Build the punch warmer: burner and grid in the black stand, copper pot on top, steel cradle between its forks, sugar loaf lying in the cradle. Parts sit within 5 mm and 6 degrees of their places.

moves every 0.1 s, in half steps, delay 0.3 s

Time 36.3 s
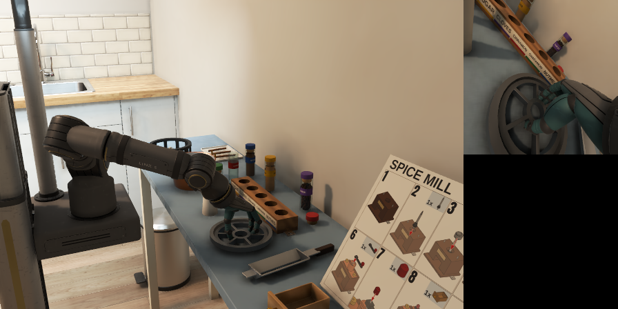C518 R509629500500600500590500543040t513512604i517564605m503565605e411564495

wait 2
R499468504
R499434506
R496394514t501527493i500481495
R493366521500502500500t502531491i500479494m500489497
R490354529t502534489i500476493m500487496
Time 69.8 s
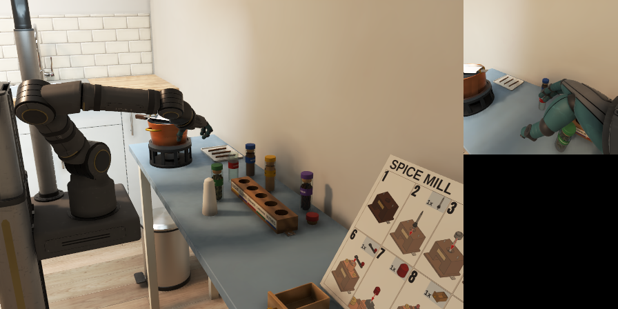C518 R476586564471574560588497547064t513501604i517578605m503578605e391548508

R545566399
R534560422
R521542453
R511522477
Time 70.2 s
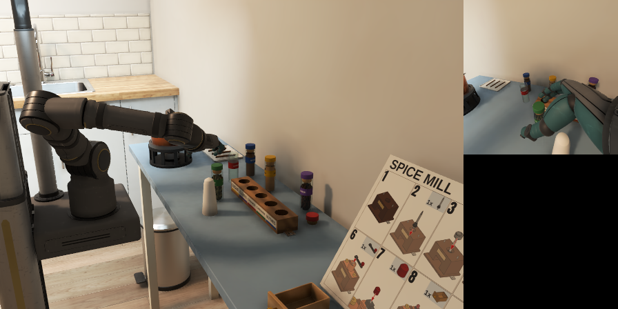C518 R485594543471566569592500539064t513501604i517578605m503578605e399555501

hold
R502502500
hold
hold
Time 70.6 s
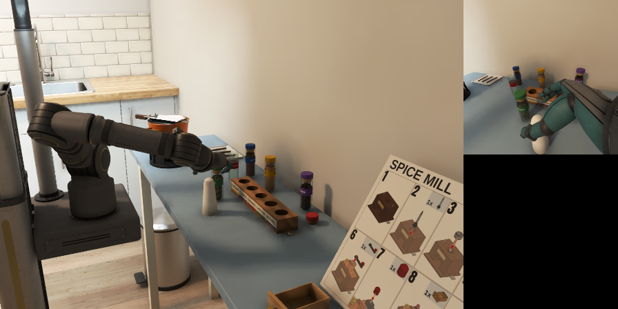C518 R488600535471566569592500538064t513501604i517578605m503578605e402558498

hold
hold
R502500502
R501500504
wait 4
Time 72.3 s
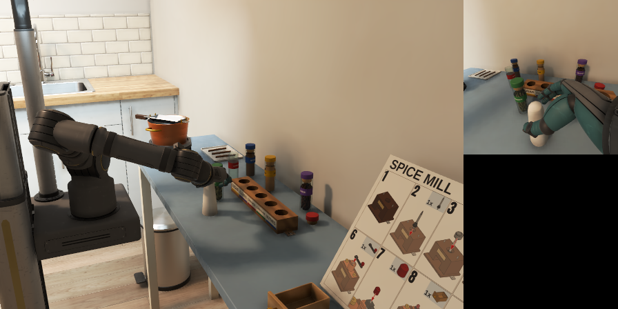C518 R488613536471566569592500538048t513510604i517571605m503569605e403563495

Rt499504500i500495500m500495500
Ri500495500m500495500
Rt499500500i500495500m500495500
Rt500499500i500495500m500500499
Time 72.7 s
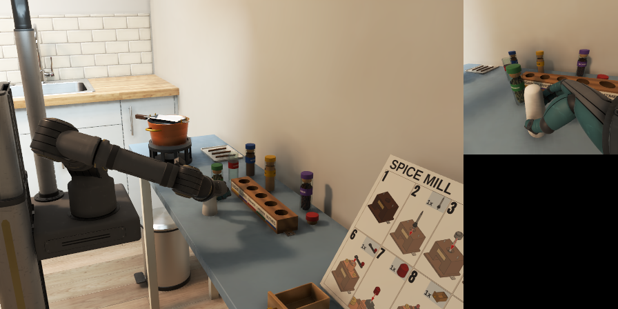C518 R488620536471566569592500538037t513514604i517565605m503563605e404566494

Ri500494500
Rt500503500i500499500m500498500
Rt500509499i500497499m500496500
Rt500511499i500496499
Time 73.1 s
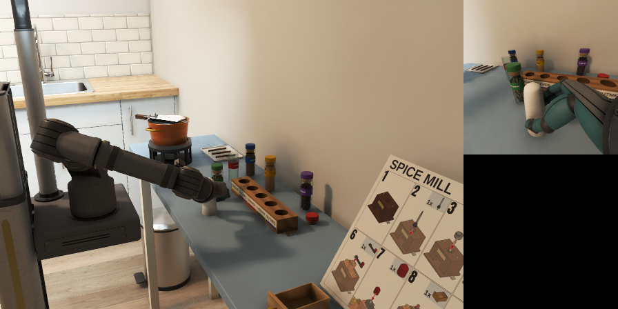C518 R488620536471567569592500538034t513513605i517560606m503561605e404566494

Rm500497499
Ri500494499m500496499
Rm500495499
hold
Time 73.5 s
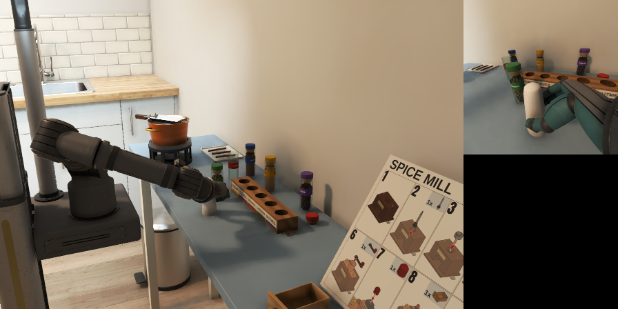C518 R488620536471567569592500538030t513516605i518559606m503559605e404566494

hold
R500470502498500498500
R499436504495498495500
R496396512486496486500
R493372521477492478500
R491364537470490471500
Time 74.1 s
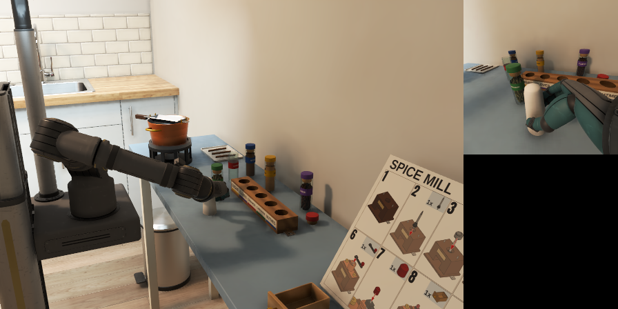C518 R488617536472567568592500538028t512517605i518557605m503558605e403564495

R488368553468488469500
R488386571466488469500
R488408585468488469500t501510498i500495499m500496499
R487432601466488469500
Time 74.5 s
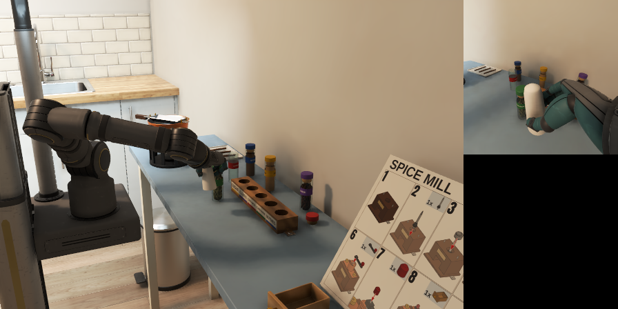C518 R487597540480580556590493543028t512517605i517557605m503558605e397553502

R489450614468488467500
R489462628466488467500
R488470638466488467500
R485476643466488467500
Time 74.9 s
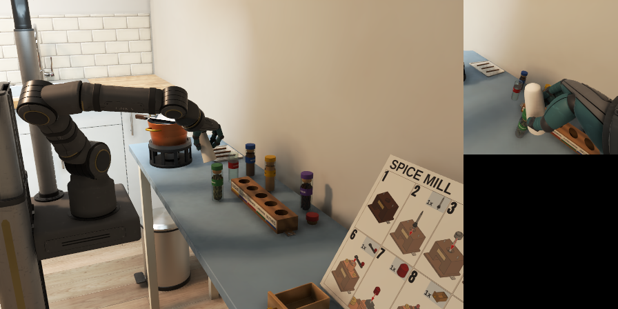C518 R485584554492592539585486551027t512518604i518557605m503558605e391546511

R483478645466488467500
R477478644466488467500
R471478641466488467500
R464478638466488467500
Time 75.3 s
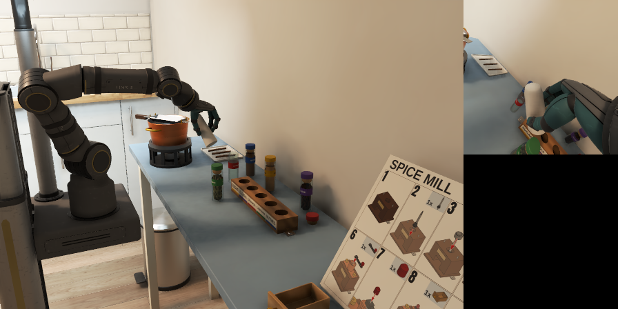C518 R483580576508598521578481559026t513518604i518557605m503558605e388540520

R456478637466488467500
R448478636466488467500
R438478634466488467500
R430478631466488467500
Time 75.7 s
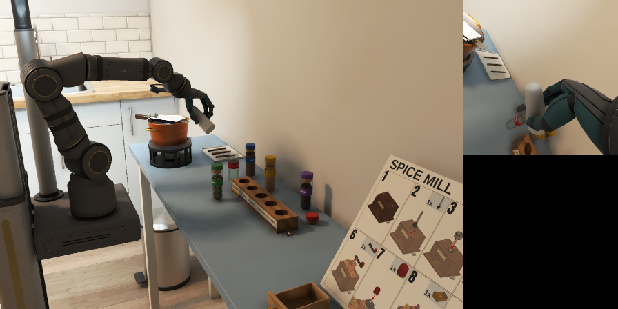C518 R478577597525597503571480568026t513518604i518557605m503558605e386536531

R421480628466488467500
R415480623466486467500
R412482618466486467500e525488550
R415488609466486467500
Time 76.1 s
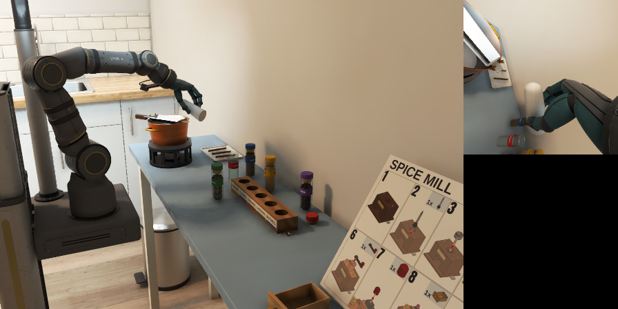C518 R468573618543589487563481576026t513518604i518557605m503558605e385534541

R421498600468488467500
R430512591474490472500
R440528580479492479500
R454546564
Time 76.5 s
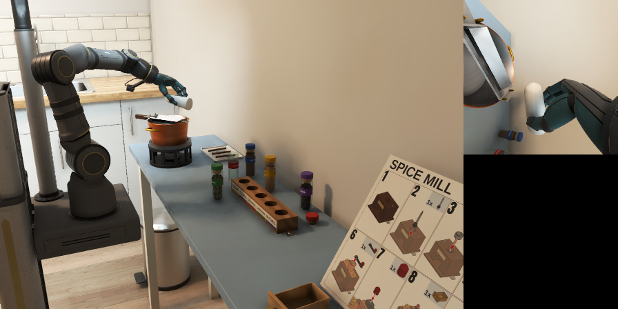C518 R455571635560576474554486583026t513518604i518557605m503558605e390532550

R469556546495496493500
R484544526
R492526513
hold
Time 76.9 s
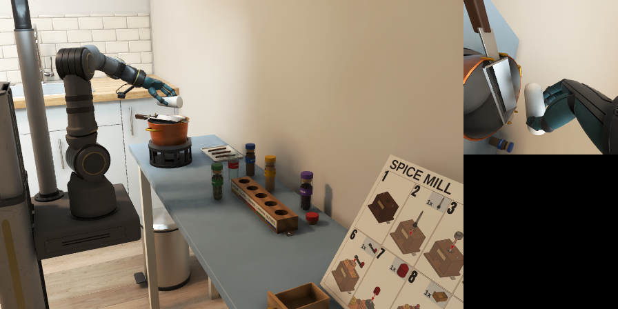C518 R446577647568567470550488586026t513518604i518557605m503557605e401531560

Rt500508499i500494499m501495499
hold
hold
hold
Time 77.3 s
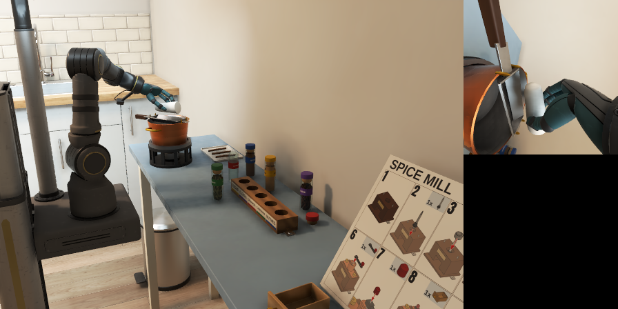C518 R445580649569566470549488586026t513518604i518557605m503557605e404531562

R503498496
R505498495
hold
hold
hold
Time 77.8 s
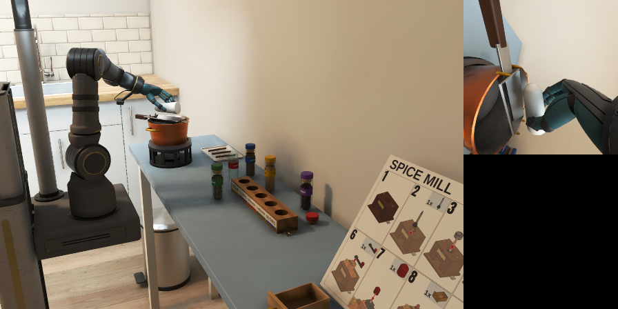C518 R445580648568567470549488586026t513517605i518556606m504557606e403531562

hold
R500512500
R500524500498502498500
R500534500
R500534500
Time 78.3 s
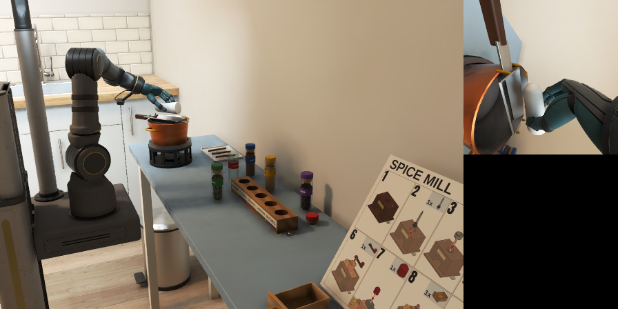C518 R446580648568567470549488586026t513517605i518556606m504557606e403531562

R500528500500500500500
R502522498
R502512498
hold
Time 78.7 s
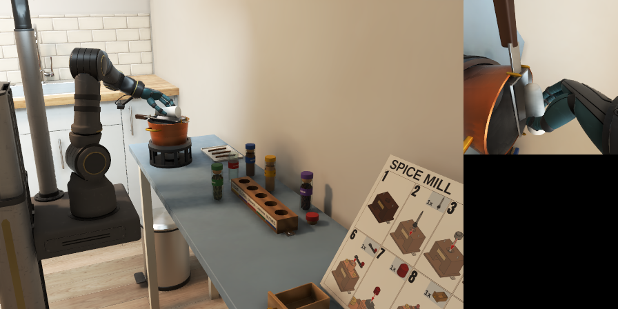C518 R445585648569566469550488586026t513517605i518556606m504557606e406532564

hold
hold
R502500498t501507499i499497499m500497499
Rt500502500i500499500m500499500
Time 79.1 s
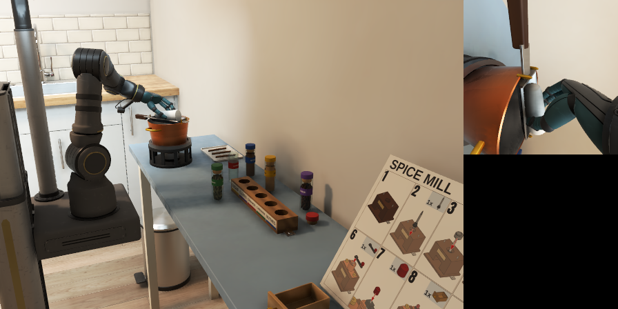C518 R445587648569566469550488586026t513518605i518556606m504557606e406532565

Rt500499500i500501500m500501500
Rt500498500i500501500m500501500
Rt500497500i500502500m500502500
Rt500496500i500503500m500502500
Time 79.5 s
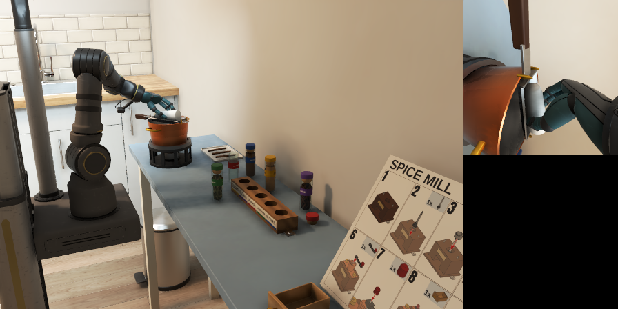C518 R445587648569566469550488586027t513517605i518557606m504557606e407532565

Rt501493500i500508500m500507499
Rt501487499i500514499m500511499
Rt501485499i500516499m500509499
Rt501485500i500507500m499505500
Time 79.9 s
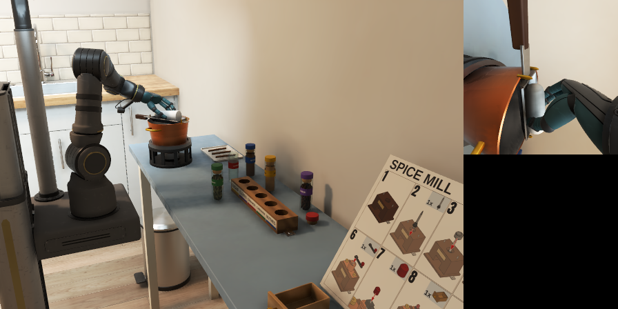C518 R445587648569566469550488586029t512517604i518558606m504560606e407532565

R502496498t501492500i500500501
R502476498t500503500i500497500
R498452498t500507500
R481426495i500499500
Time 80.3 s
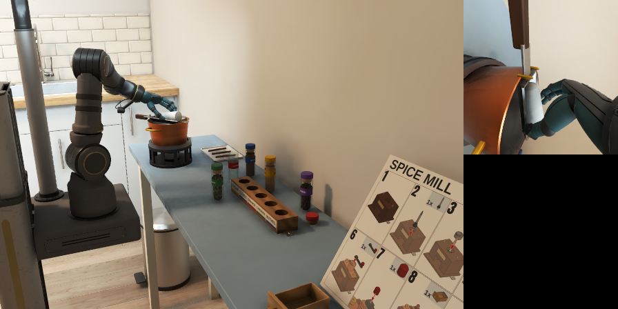C518 R445587648569566469550488586056t513503604i518573605m504570605e406532565

R459414490
R436412484
R422420480
R424436481
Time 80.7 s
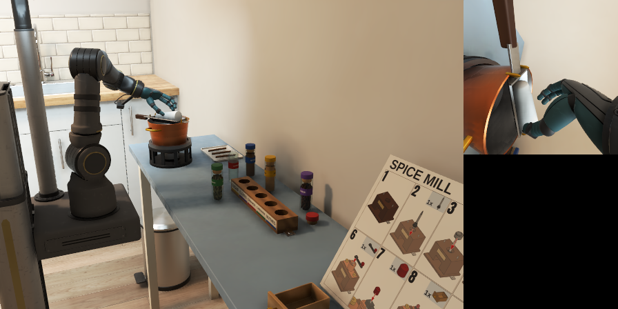C518 R444580648569566469550488586049t513508604i518570605m503570605e403531562

R438452485
R461470490
R481484495
hold
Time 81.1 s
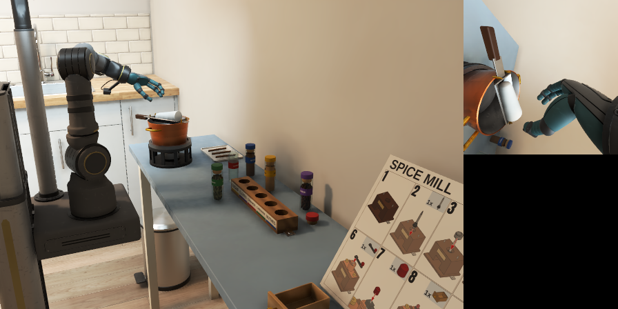C518 R432568645569566470550488586049t513509604i518570606m503570605e397531558

hold
hold
hold
hold
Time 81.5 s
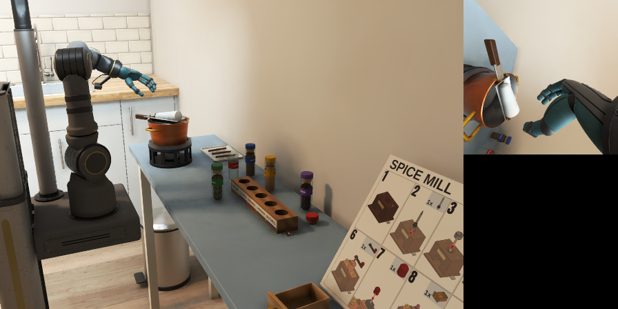C518 R428565645569566469550488586049t513509604i518570606m503570605e397531558

hold
hold
hold
hold
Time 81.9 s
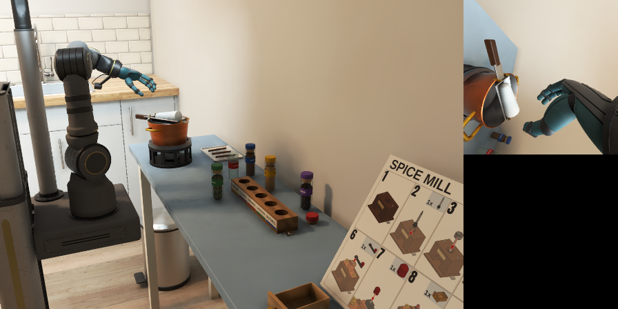C518 R428565645569566469550488586049t513509604i518570606m503570605e397531558

hold
hold
hold
hold
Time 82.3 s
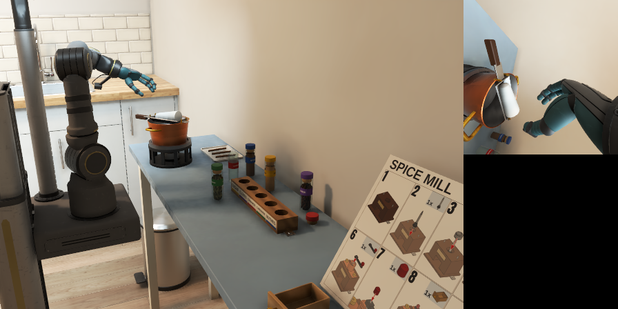C518 R428565645569566469550488586049t513509604i518570606m503570605e397531558

done
